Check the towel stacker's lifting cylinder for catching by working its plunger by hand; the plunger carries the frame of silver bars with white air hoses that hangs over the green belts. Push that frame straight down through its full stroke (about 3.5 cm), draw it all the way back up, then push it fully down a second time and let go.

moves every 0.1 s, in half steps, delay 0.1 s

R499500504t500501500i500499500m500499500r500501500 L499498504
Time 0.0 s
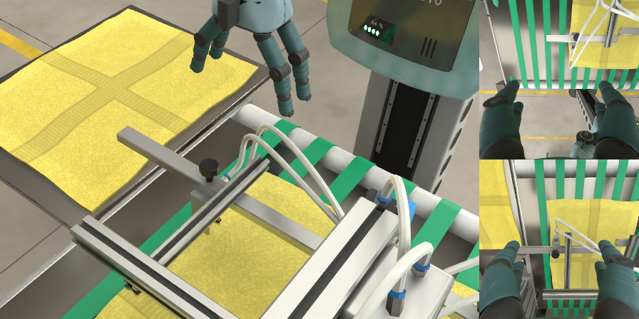C545 R502608390500600500580500440112t519434631i519566631m481566631r481434631e503571465 L594584342500600500420500560112t519566631i519434631m481434631r481566631e635566395

R496500495497500500500t500512500i500488500m500488500r500512500
R490500483494500501500
R483504466490500500500t500511499i500489499m500489499r500511499
R476510454486500500500t500511499i500490499m500490499r500510499
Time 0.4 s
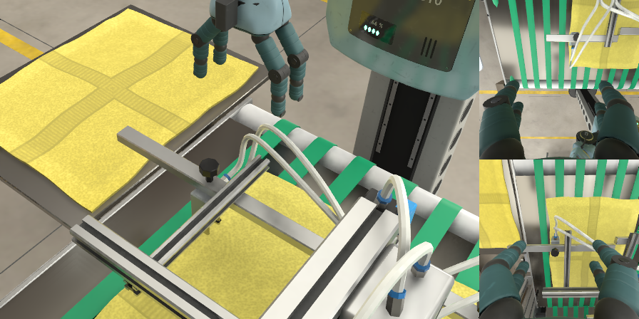C545 R500608387500600498580499440092t519446631i519554631m481554631r481446631e503573463 L594584342500600500420500560112t519566631i519434631m481434631r481566631e635566395

R470516445480502501500t500512500i500489500m500489500r500511500
R470522442477502501500t500512500i500488500m500488500r500512500
R470526442477502501500t500506500i500495500m500495500r500505500
R472530443477500501500t500504500i500495500m500495500r500505500
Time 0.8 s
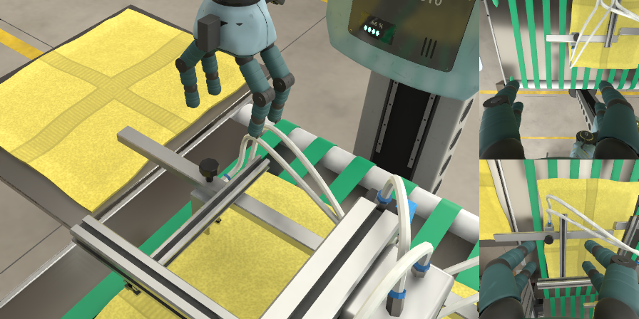C545 R496611377500599487579492439067t519460631i519543631m481543631r481457631e503578458 L594584342500600500420500560112t519566631i519434631m481434631r481566631e635566395

R472538446480500501500i500498500m500498500r500502500
R474544450483500500500t500507500i500489500m500489500r500511500
R478548455487500501500t500501500i500499500m500499500r500501500
R482550463490502500500t500506499i500490499m500490499r500510499
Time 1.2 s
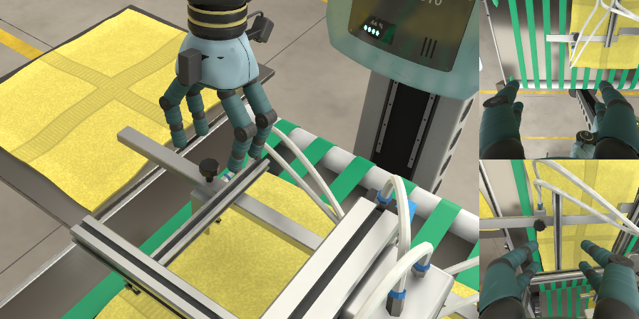C545 R492618368500598478579486440056t519464631i519537631m481537631r481463631e502583454 L594584342500600500420500560112t519566631i519434631m481434631r481566631e635566395

R485550472t500497500i500502500m500502500r500498500
R490546483
R494540491
R497532498
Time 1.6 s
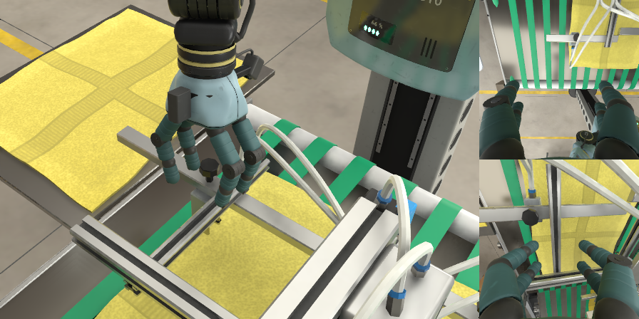C545 R490626363500597476579485440060t519462631i519538631m481538631r481462631e502588452 L594584342500600500420500560112t519566631i519434631m481434631r481566631e635566395

R499522502
hold
R499504504
hold
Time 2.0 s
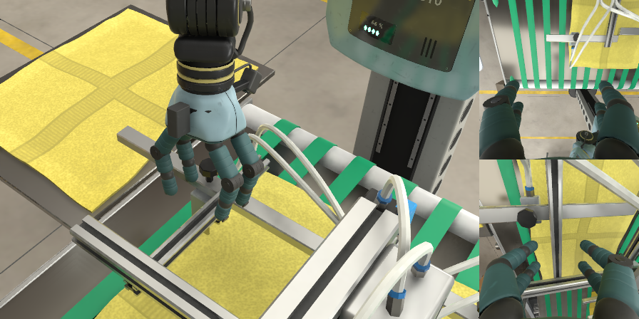C545 R489629363500597475579485440061t519461631i519538631m481538631r481462631e500588452 L594584342500600500420500560112t519566631i519434631m481434631r481566631e635566395

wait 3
R500498507
hold
R500498507
hold
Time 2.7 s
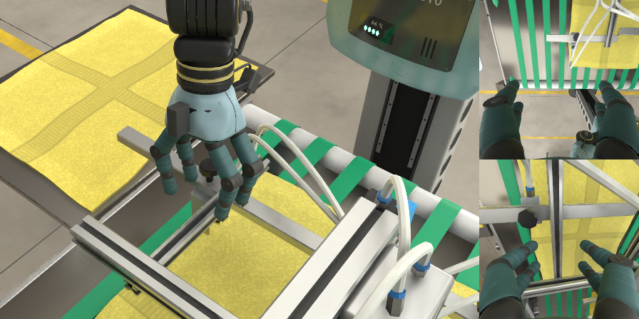C545 R489629363500597475579485440061t519461631i519538631m481538631r481462631e500587452 L594584342500600500420500560112t519566631i519434631m481434631r481566631e635566395

hold
hold
R500508500504498498500t500505500i500495500m500495500r500505500
R501518498506498495500
R501526498506498495500t500505500i500495500m500495500r500505500e508544469
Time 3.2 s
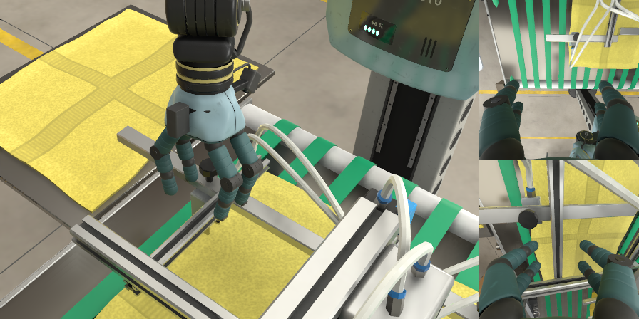C545 R489630363501597477579485440055t519465631i519536631m481536631r481464631e501590451 L594584342500600500420500560112t519566631i519434631m481434631r481566631e635566395

R502526501t500505500i500495500m500495500r500505500e497530483
R500524503t500505500i500495500m500495500r500505500e491518496
R501522506t500505500i500495500m500495500r500505500e488508499
R501520506500500500500t500505500i500495500m500495500r500505500e492506501
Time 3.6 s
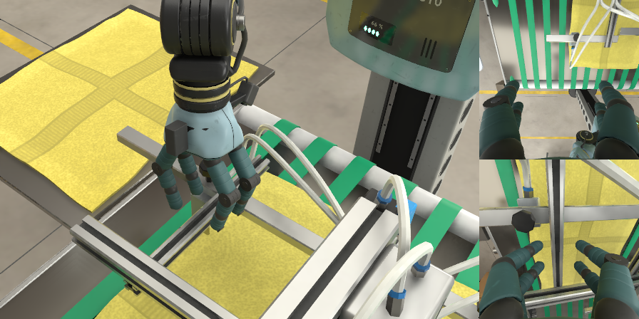C545 R490634363503598479579485440044t519471631i519530631m481530631r481470631e500593449 L594584342500600500420500560112t519566631i519434631m481434631r481566631e635566395

R501518506t500505500i500494500m500494500r500506500
R499516504t500505500i500494500m500494500r500506500 L500500503
R499514504t500505500i500494500m500494500r500506500
R499512504t500505500i500494500m500494500r500506500
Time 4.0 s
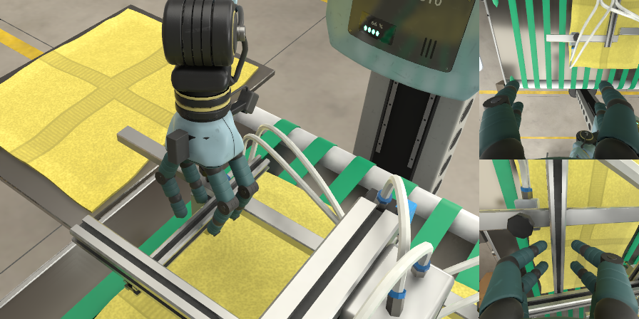C545 R490637363503598479579485441031t519477631i519524631m481524631r481476631e499593450 L594584342500600500420500560112t519566631i519434631m481434631r481566631e635566395

R499510504t500505500i500494500m500494500r500506500
R500508503t500505500i500494500m500494500r500506500
Rt500505500i500494500m500494500r500506500
Rt500505500i500494500m500494500r500506500
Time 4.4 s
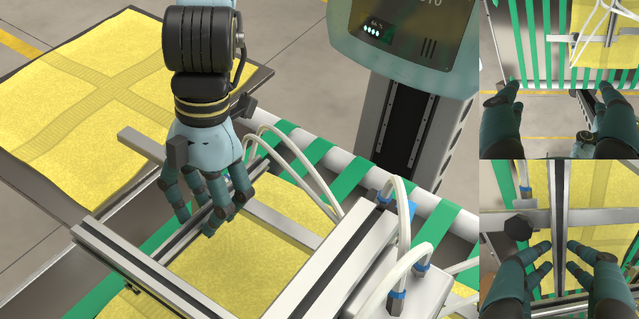C545 R489639363503598479579485440019t519482631i519517631m481517631r481483631e498593450 L594584342500600500420500560112t519566631i519434631m481434631r481566631e635566395

R501502506t500499500i500494500m500499500r500501500
Rt500507497i500490496m500489496r500511496
Rt500519491i500473485m500472485r500528485
Rt500529484i500460471m500459471r500541471
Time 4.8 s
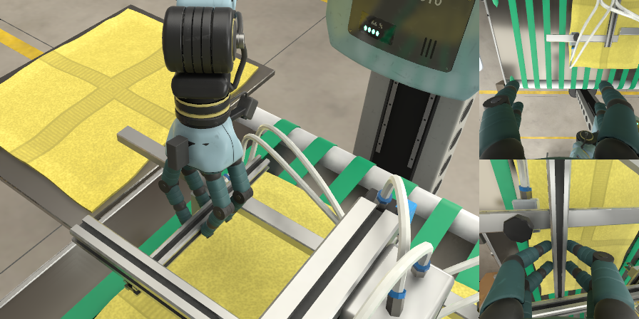C545 R490639363502598479579485440015t519484630i519515631m481515631r481485631e498593450 L594584342500600500420500560112t519566631i519434631m481434631r481566631e635566395

Rt500530483i500458468m500457468r500543468
R500504503
R502510504
R502520504
R502532504
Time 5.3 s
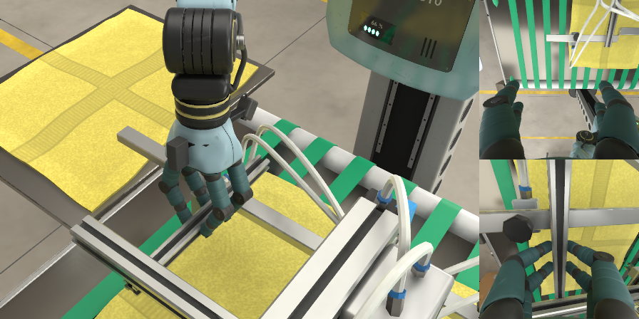C545 R489639363502598479579485440013t518485630i519514631m481515631r481486630e498593450 L594584342500600500420500560112t519566631i519434631m481434631r481566631e635566395

R500544503
R500552503
R500554503
R500552503
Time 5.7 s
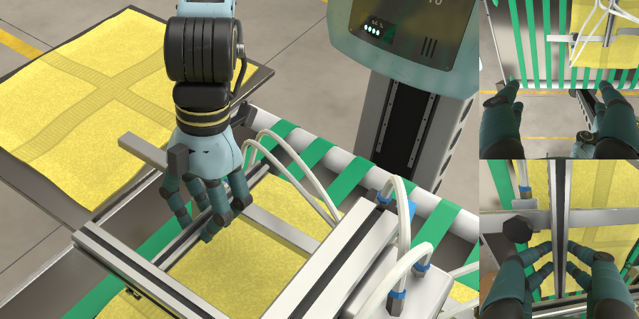C545 R489644363502598478579485441013t518485630i519514631m481515631r481486630e496594451 L594584342500600500420500560112t519566631i519434631m481434631r481566631e635566395

R500548503
R500542503
R500532503
hold
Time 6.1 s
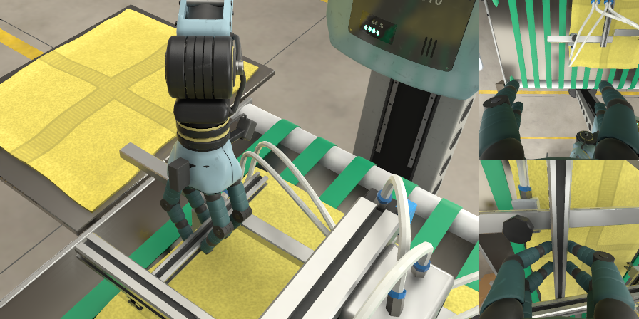C545 R489648363502598478579485441013t518485629i519514631m481515631r481486630e495595451 L594584343500600500420500560112t519566631i519434631m481434631r481566631e635566395

hold
R500524503t500522489i500466478m500465478r500533479
Rt500508497i500487495m500487495r500513495
R500534503t500499500i500501500m500501500r500499500
R502546501t500496500i500503500m500503500r500496500
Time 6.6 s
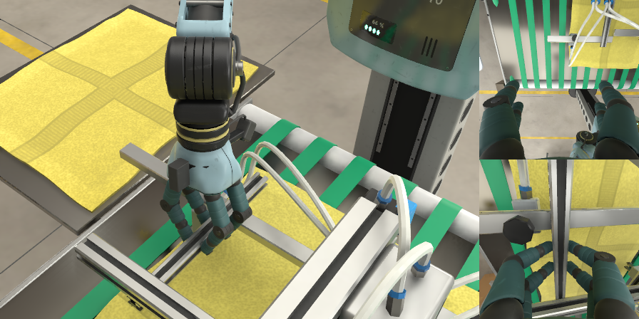C545 R490650363502598479579485441014t518486629i519516631m481517631r481485630e495596451 L594584342500600500420500560112t519566631i519434631m481434631r481566631e635566395

R500544500
R501528506t500500502i500496500m500495500r500502501
R503518507t500501502i500496500m500495500r500502501
R501512506t500502501i500495500m500495500r500503501
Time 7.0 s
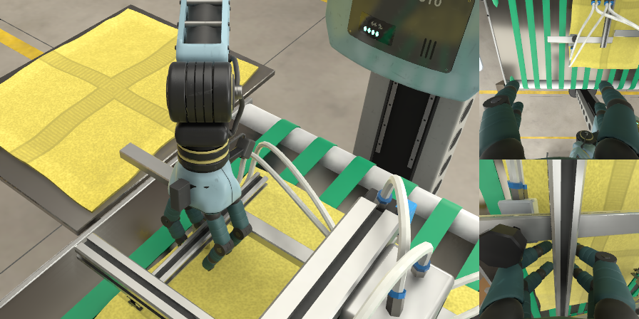C545 R490656363503598479579485440015t518484631i519514631m481515631r481485631e493597451 L594584342500600500420500560112t519566631i519434631m481434631r481566631e635566395

Rt500504500i500495500m500495500r500504500
Rt500505500m500495500r500505500
Ri500495500m500495500r500505500
Rt500504500i500495500m500495500r500505500
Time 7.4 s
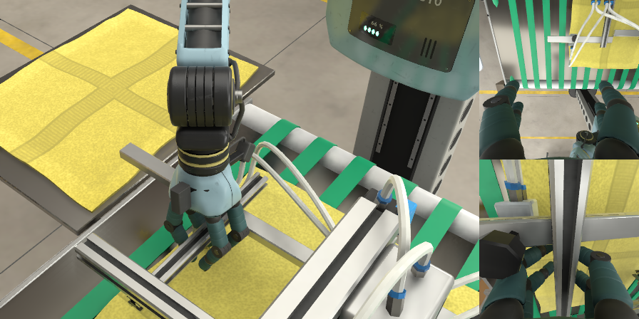C545 R490657362503598479579485441005t518488631i519509631m481509631r481490631e493598451 L594584342500600500420500560112t519566631i519434631m481434631r481566631e635566395

Rt500505500i500495500m500495500r500505500
Ri500496500m500496500r500505500
Rt500505500
Rt500503499i500495498m500494498r500505498
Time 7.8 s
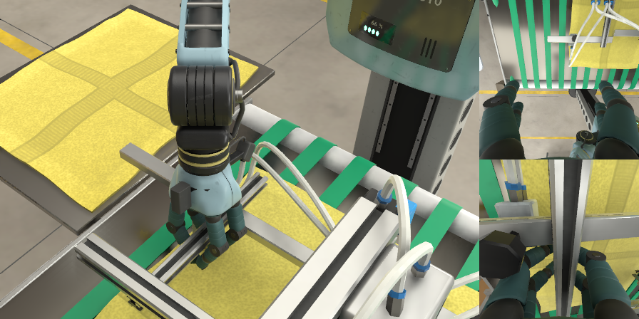C545 R490657363503598479579485441000t518493631i519506632m481507632r481493632e493598451 L594584342500600500420500560112t519566631i519434631m481434631r481566631e635566395

R499494504t500506497i500490495m500489495r500510495
R499486504t500504498i500493497m500493497r500507497
R499476504m500493497
R499470504
R499466504t500503499i500494498m500493497r500505498
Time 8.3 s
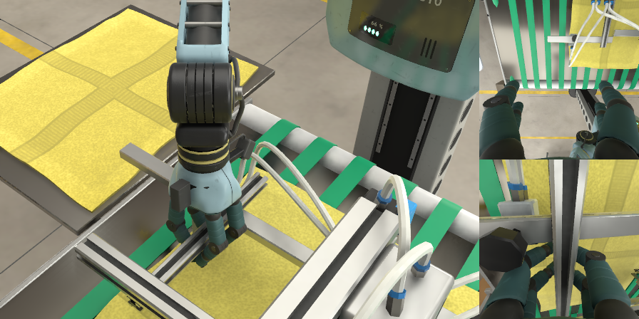C545 R490655362503598479579485441000t518493631i519505631m481507632r481494631e494597451 L594584342500600500420500560112t519566631i519434631m481434631r481566631e635566395

R498462506
R498460506
R497458508t500507496i500486493m500484492r500515493
R497456508t500519489i500470480m500466478r500533479
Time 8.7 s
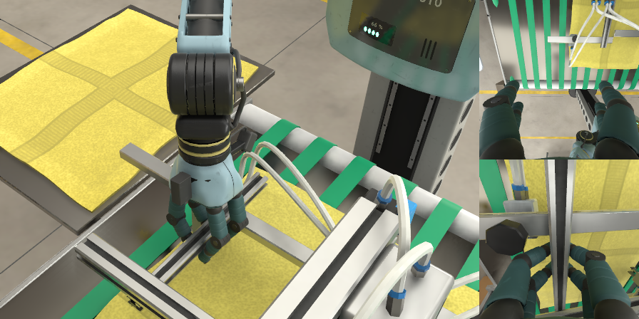C545 R490652362503598480579486441000t518493631i519507632m481509633r481490633e495596451 L593584342500600500420500560112t519566631i519434631m481434631r481566631e635566396

R497454508t500529480i500458463m500454461r500545462
R497452508t500529479i500457461m500454459r500546460
R497450508t500528480i500458462
hold
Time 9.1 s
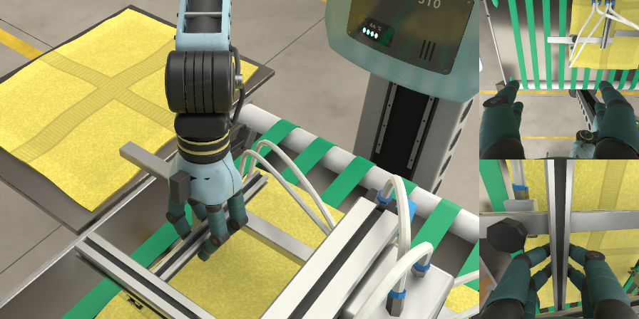C545 R490651362504598481579485441000t518495630i519505631m481507633r481492632e495595451 L593584341500600500420500560112t519566631i519434631m481434631r481566631e636566396

Rr500544461
R497436510
hold
hold
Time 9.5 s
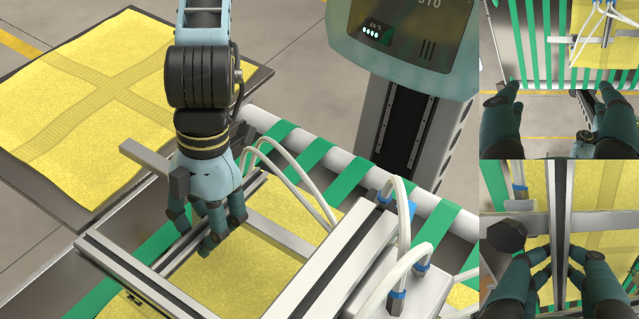C545 R490648362504598481579485441000t518495630i519505631m481507633r481492632e495595451 L593584341500600500420500560112t519566631i519434631m481434631r481566631e636566396

hold
R497460510
hold
hold
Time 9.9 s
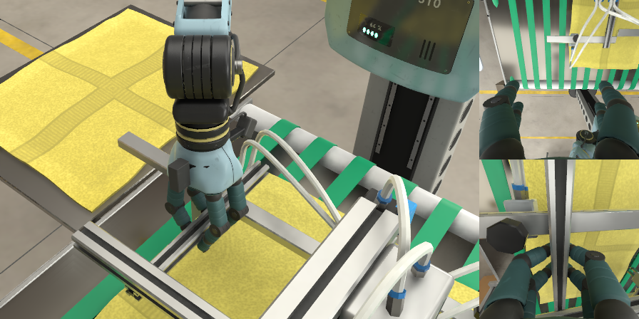C545 R490646362504598480579485441000t518495629i519505631m481507633r481492632e496594451 L593584341500600500420500560112t519566631i519434631m481434631r481566631e636566396

R497460510
R497454510
R497450510
R497448510
R497450510
R497452510
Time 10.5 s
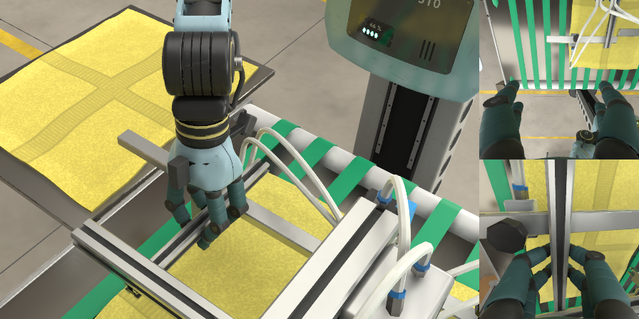C545 R490645362504598481579485441000t518495629i519505631m481507633r481492632e496594451 L593584341500600500420500560112t519566631i519434631m481434631r481566631e636566396

hold
hold
hold
hold
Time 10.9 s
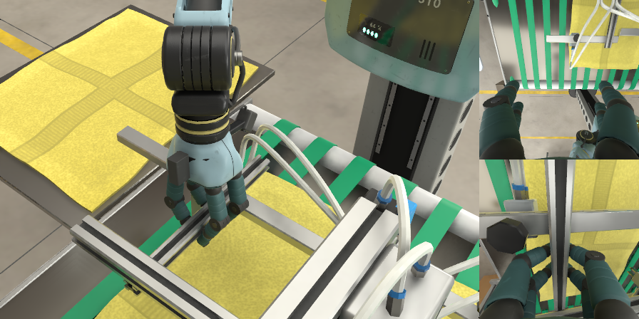C545 R490644362504598480579485441000t518495629i519505631m481507633r481492632e496594451 L593584341500600500420500560112t519566631i519434631m481434631r481566631e636566396

R497492508t500515492i500475485m500473484r500526485
R497498508t500501500i500499500m500500501r500499500
Rt500498500i500502500m500502500r500498500
Rt500496500i500504500m500503500r500496500
R498494506t500489500i500511499m500510498r500490499
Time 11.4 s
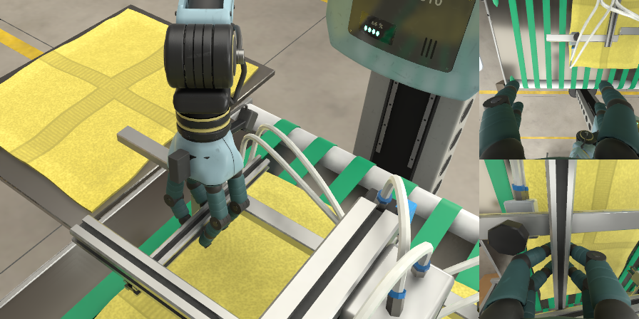C545 R490644362503598479579485441000t518492630i519509632m481512634r481489633e496594451 L594584342500600500420500560112t519566631i519434631m481434631r481566631e636566395

R498488506t500482500i500517498m500515496r500486498
R499480504t500489501i500514498r500490499
R500476503t500503501i500494499m500493498r500507499
R500478503t500503501i500496500m500496500r500506500
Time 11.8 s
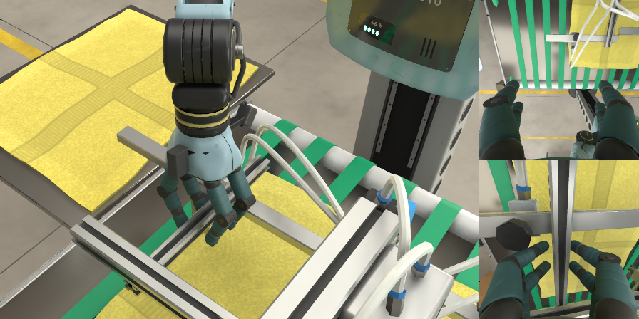C545 R490641363503598479579485441026t518480631i519521631m481523631r481479631e497594451 L594584342500600500420500560112t519566631i519434631m481434631r481566631e635566395

R499482504t500504500r500506499
Rt500505500i500496500m500496500r500501499
Rt500501500
Ri500501500m500498500
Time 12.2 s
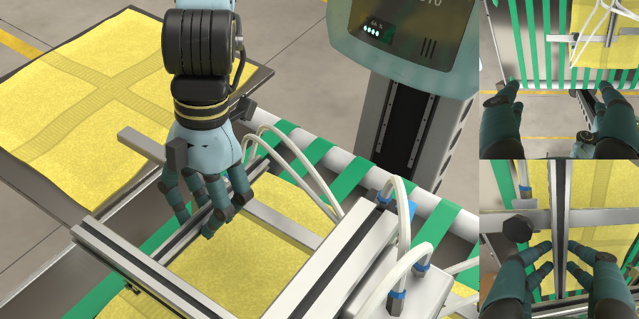C545 R489639363503598479579485441018t518483632i519516632m481517631r481483631e498594450 L594584342500600500420500560112t519566631i519434631m481434631r481566631e635566395

Rt500512495i500483493m500483493r500519493
Rt500525488i500467481m500468482r500534481
Rt500532481i500458469m500458470r500543469
R502502504m500459470
R502508504
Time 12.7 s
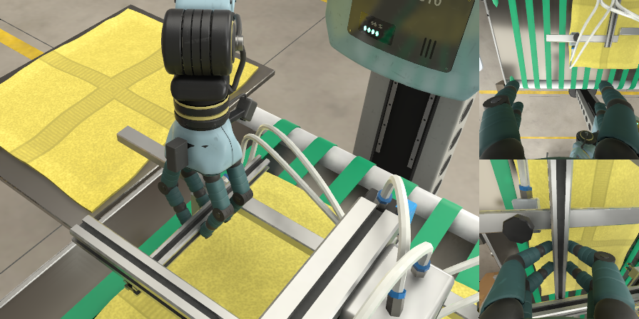C545 R489640363502598479579485441013t518486630i519515631m481516631r481486630e498594450 L594584342500600500420500560112t519566631i519434631m481434631r481566631e635566395

R502518504t500529483
R502528504
R502540504
R502550504
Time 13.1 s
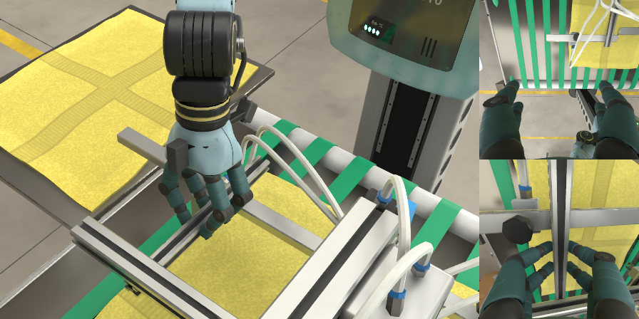C545 R489641363502598478579485441013t518486630i519515631m481516631r481486630e497594451 L594584342500600500420500560112t519566631i519434631m481434631r481566631e635566395

R502554504
R502554504
R502550504
R502544504
